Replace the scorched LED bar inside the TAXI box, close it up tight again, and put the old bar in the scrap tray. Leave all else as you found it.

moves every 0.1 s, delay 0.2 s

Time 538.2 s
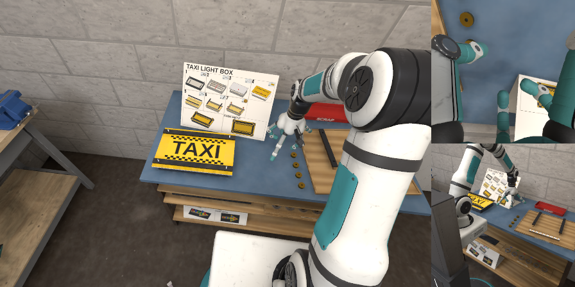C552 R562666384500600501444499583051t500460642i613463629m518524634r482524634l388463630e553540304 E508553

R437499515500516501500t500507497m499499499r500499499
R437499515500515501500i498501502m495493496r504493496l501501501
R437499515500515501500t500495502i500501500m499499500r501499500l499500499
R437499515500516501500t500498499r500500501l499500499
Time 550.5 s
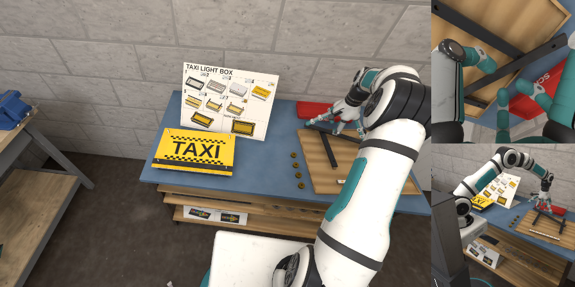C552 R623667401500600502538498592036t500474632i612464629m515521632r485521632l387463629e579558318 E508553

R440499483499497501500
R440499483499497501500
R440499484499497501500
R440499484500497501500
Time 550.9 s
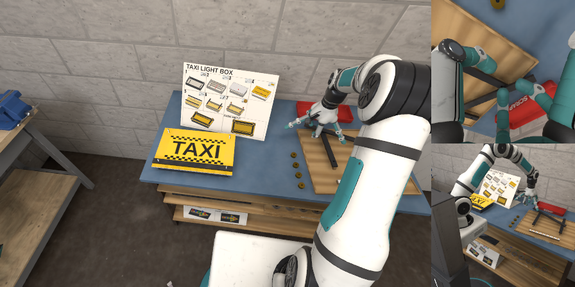C552 R597666395500600501534499594036t500474632i613464629m515521632r485521632l387463629e567548312 E508553

R440499484500497501500
R440499483499497501500
R441499483499497500500
R441499484500497500500
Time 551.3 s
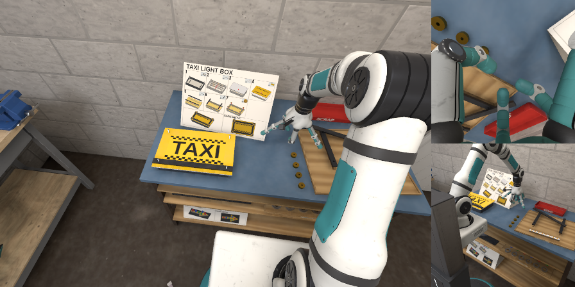C552 R572666389500600501530499595036t500474632i613464629m515521632r485521632l387463629e556542307 E508553

R440499484500497501500
R441499484500497501500
R441499483499497501500
R441499483499497501500
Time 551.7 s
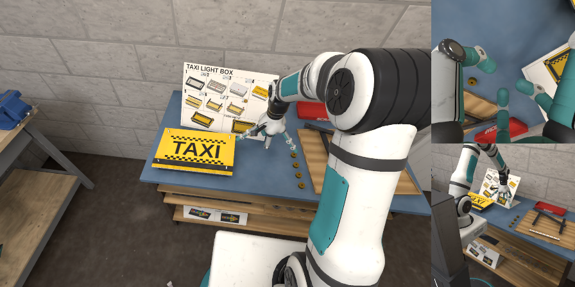C552 R546666382500600501526499597036t500474632i613464629m515521632r485521632l387463629e547538302 E508553

R441499484500497501500
R441499484500497501500
R441499483500497501500
R441499483500496501500
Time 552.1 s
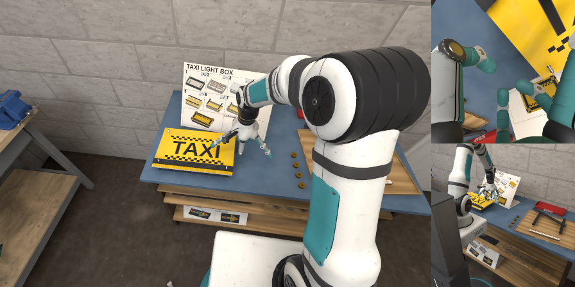C552 R520666376500600500522499598036t500474632i613464629m515521632r485521632l387463629e537538300 E508553

R441499484500497501500
R442500485499497501500
R448502485499497501500
R456504487500497501500
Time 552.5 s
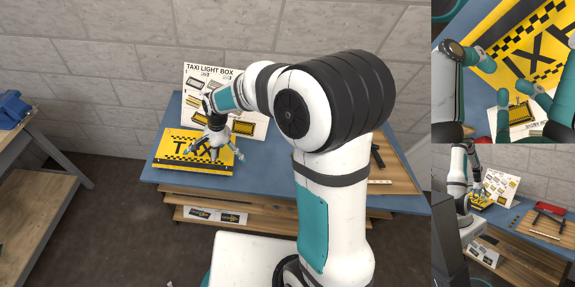C552 R494666370500600500517500599036t500474632i613464629m515521632r485521632l387463629e528539299 E508553

R469506491
R482506495
R493504497
hold
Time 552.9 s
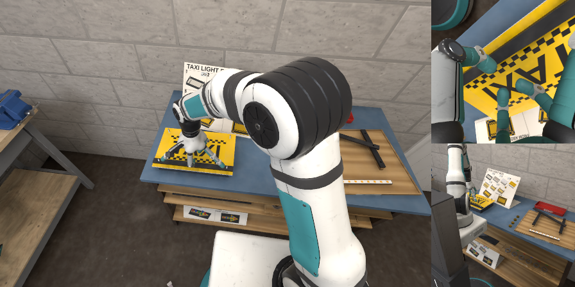C552 R477669365500600500514500599036t500474632i613464629m515521632r485521632l387463629e521542299 E508553

R501499499
hold
hold
hold
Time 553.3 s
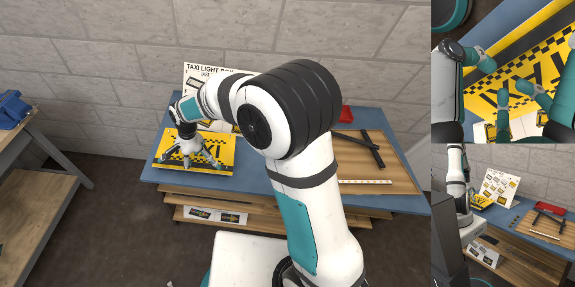C552 R476669365500600500514500599036t500474632i613464629m515521632r485521632l387463629e521542299 E508553

R502499499
R503499499
hold
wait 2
R501508498
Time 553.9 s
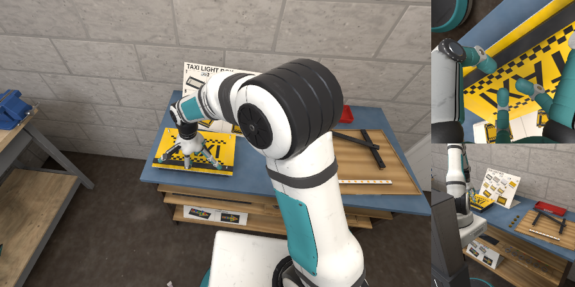C552 R477669365500600500514500599036t500474632i613464629m515521632r485521632l387463629e521542299 E508553

R501518498500499499500
R501524498
R500523499
R501517498
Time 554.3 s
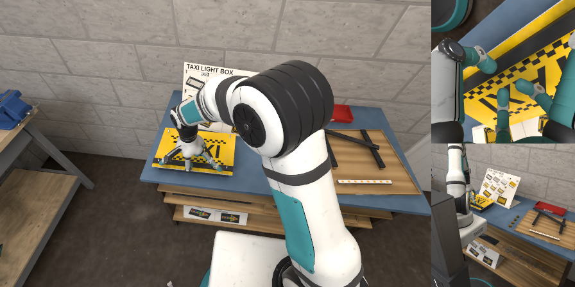C552 R477676365501600500513500599036t500474632i613464629m515521632r485521632l387463629e519545302 E508553

R501511498
R501505498
hold
hold
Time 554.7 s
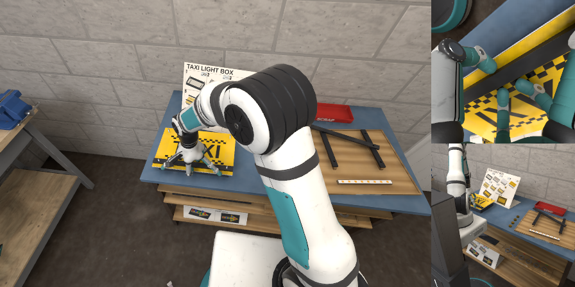C552 R477682365501600500513500599036t500474632i613464629m515521632r485521632l387463629e517547305 E508553

Rt500503500m499497500r502498500
Rt500505500m498496500r503496500
hold
Rt500504500m497497500r503496500
Rt500504500m497497500r503496500
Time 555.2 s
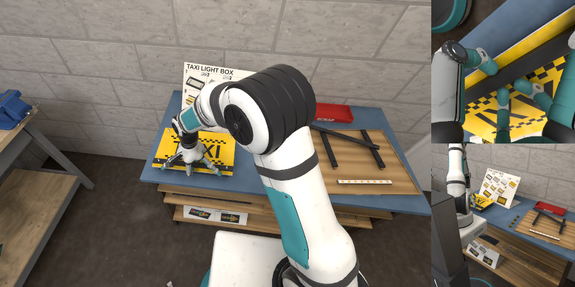C552 R477682365501600500513500599028t500478632i613464629m513518632r487518632l387463629e517547305 E508553

Rt500504500m497497500r503496500
Rt500499500m498496500r500501500
Rt500501499m500499499r501499499
Rt500504497i496501503m499498497r502497497l502501502
Rt500506496i494502505m498497497r503495497l506502505
Ri494502505l507503506
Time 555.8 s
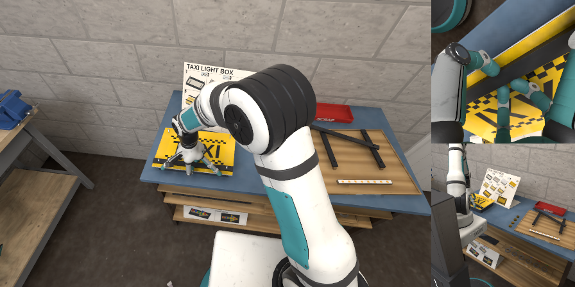C552 R477682365501600500513500599023t500480633i612464629m511515633r489516633l387463629e517547305 E508553

Ri494502505l506502505
R501496499i494502505m499496497l506502505
R501492499i494502504m499496498l506502505
R501488499i494502504l506502504
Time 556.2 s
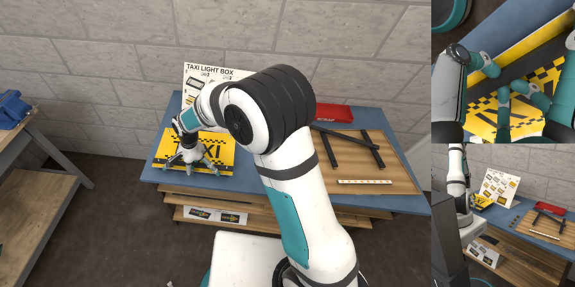C552 R477682365501600500513500599022t500481632i605466635m510516632r490515632l394466635e517547305 E508553

R501487499i494502504l505501503
R501484499t500504498i493502504l503501502
R500478499i493502504l505501503
R503472500i493502504
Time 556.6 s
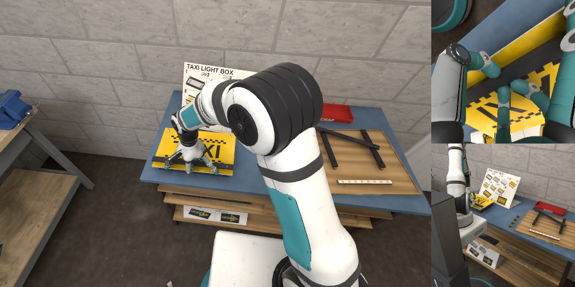C552 R477677365501600500513500599022t500481632i598468640m510515632r490515633l401468640e519545302 E508553

R509469500
R524474503500501500500
R544485507500503500500
R559495510500503500500
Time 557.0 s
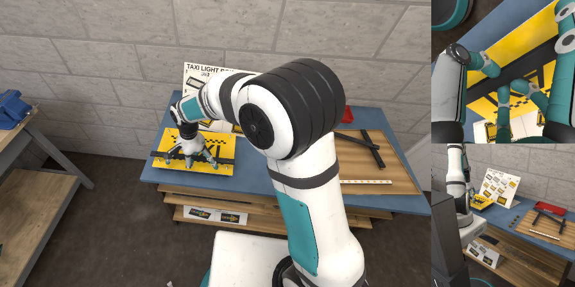C552 R479666365500600500513500599021t500481632i590470645m510515632r490515632l406469643e524540297 E508553

R564498510500503500500
R564499510500503500500
R564498510500504499500
R564499510500503499500i499500500r501495497l501501500
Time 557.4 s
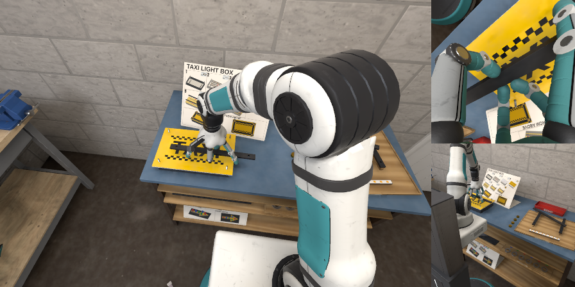C552 R503664369500600500517500598021t500481632i590471645m510515632r490515632l406469643e535536296 E508553

R564499510500503499500
R565499510501503499500m499495498l502501501
R565498510501504499500l503501501
R564498511500504499500
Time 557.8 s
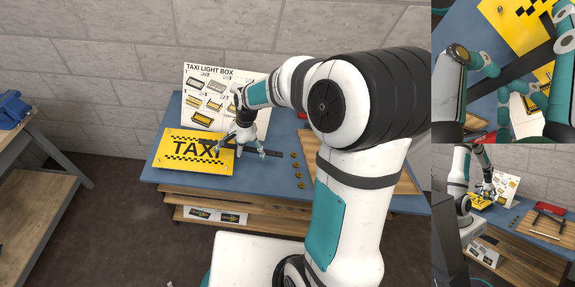C552 R531664374500600500522500598021t500481632i589471645m510515632r490515632l407470643e544535297 E508553

R564499511500503499500m499496497l503501501
R565499511500503499500
R565499511500503499500
R564499510500503499500
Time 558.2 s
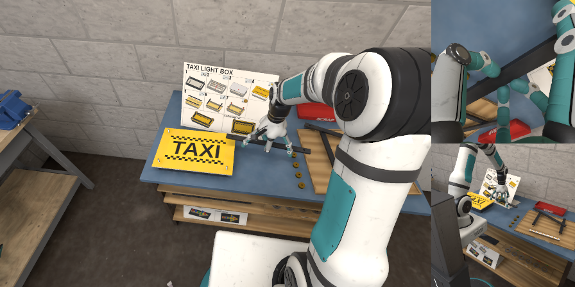C552 R558664378500600500527500596021t500481632i589471645m510515632r490515632l411471645e553537300 E508553

R564499510500503499500
R565499511501503499500
R565499511501504499500
R564499510500504499500
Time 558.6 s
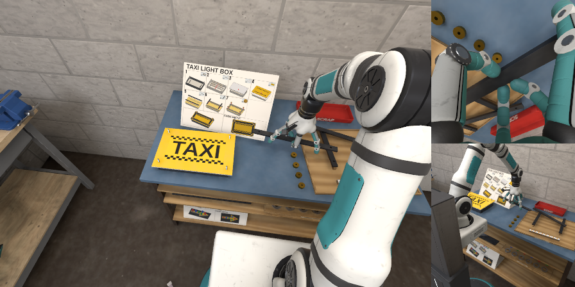C552 R585664383500600500531500595021t500481632i589471645m510515632r490515632l411471645e564541305 E508553

R563499510500503499500
R563499511500503499500m500495497r501494497
R563500510500503499500
R560506509500503500500
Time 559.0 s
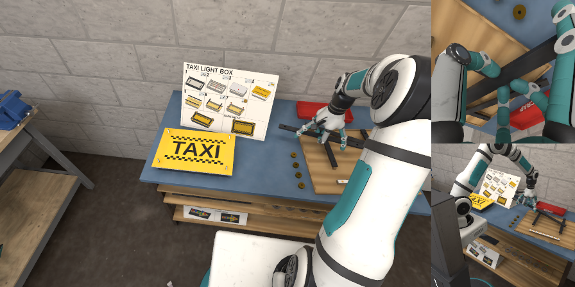C552 R612664387500600500536500593021t500481632i589471645m510515632r490515632l411471645e576549310 E508553

R553516508501503500500
R543525507501503499500
R532532505500503499500
R522530503500502499500
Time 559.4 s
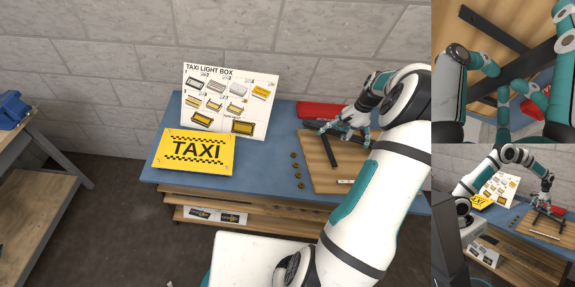C552 R637669391500600499540501592021t500480632i589471645m510515632r490515633l411471645e588562316 E508553

R514523502501502499500
R507512501
R502505500
hold
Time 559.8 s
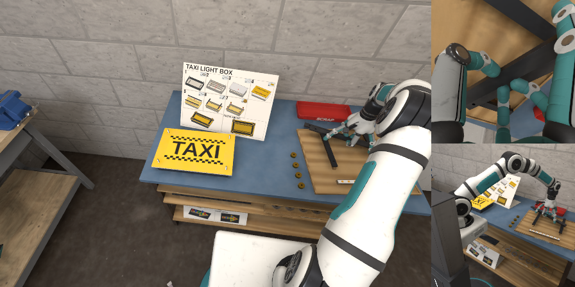C552 R646680393500600499543500590021t500480632i589471645m511515632r490515633l411471645e593571319 E508553

hold
Rr500494496
R499498499
hold
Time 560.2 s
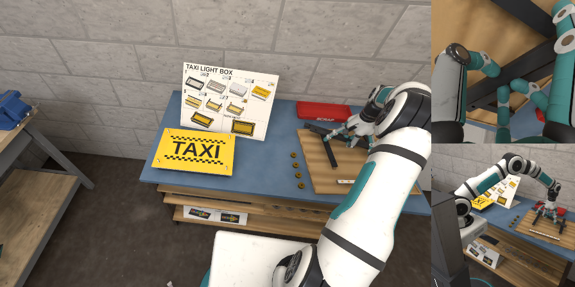C552 R646681393501600500543500590021t500480632i589471645m510515632r490515633l411471645e593571319 E508553

R498498499
R498498499
R498498499
hold
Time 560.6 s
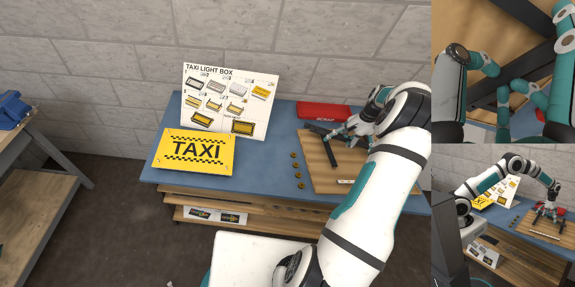C552 R646681393501600500543500590021t500480632i589471645m510515632r490515632l411471645e593570319 E508553

hold
R500505499501499503500
R501512498502497506500
R501516498502497507500
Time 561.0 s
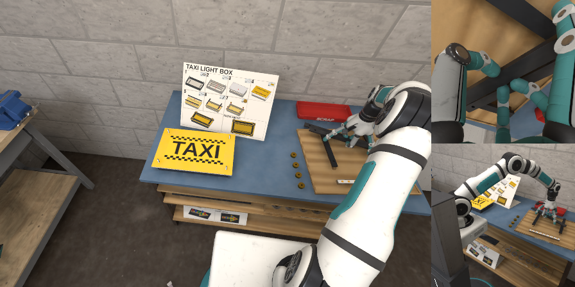C552 R646681393499600500543500590021t500480632i589471645m510515632r490515632l411471645e594571319 E508553

R501515498502497506500
R500511498
R499507498
R499502499
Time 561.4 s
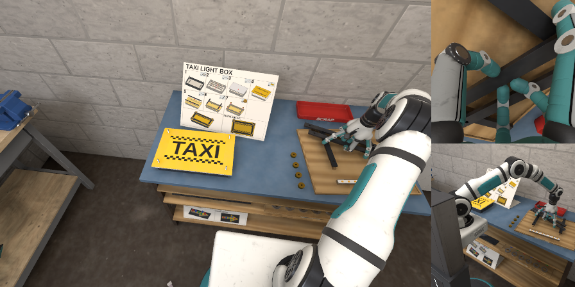C552 R646688392491600502539501592021t500480632i589471645m511515632r489514632l411471645e597576320 E508553

hold
hold
R499500499t500503499m500498499r500497499
Rt500501500m499500500r500500501
Rt500499500m500501500r500501500
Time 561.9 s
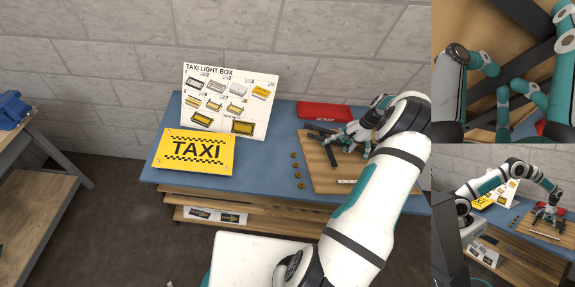C552 R646689393491600503539501592021t500480633i589471645m511514632r489514632l411471645e597576320 E508553

Rm501501500r499501500
Rt500499499
Rt500499500m502501500r498501500
Rt500495500i502500499m504504500r496505500l498500499
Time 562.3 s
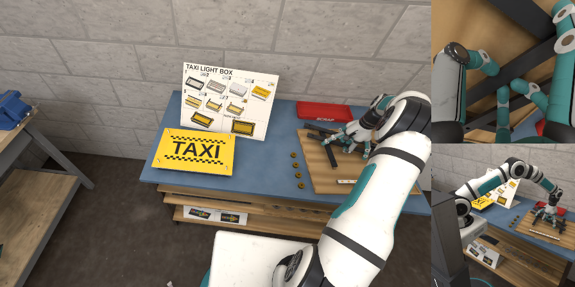C552 R646689393491600503539501592024t500478633i589471645m511515632r489515632l411471645e597576320 E508553

Rt500494500i512496494m504505501r495507500l489496494
Rt500497500i513496492l484495491
Ri513496492r499503501l487496492
R500495499i512496491r500500501l488496491
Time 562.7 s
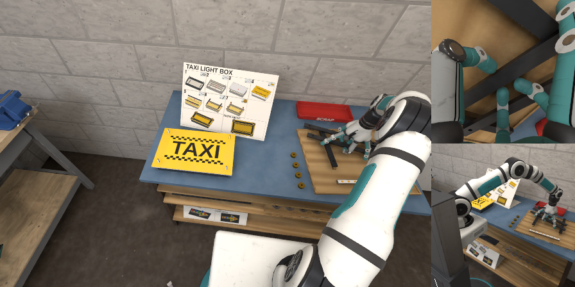C552 R646689393491600503539501592036t500473633i598468641m515520632r484521632l401468640e597576320 E508553

R500490499i510497492l491497493
R500481499i507498494m500501500l493498494
R499472499
R499466499
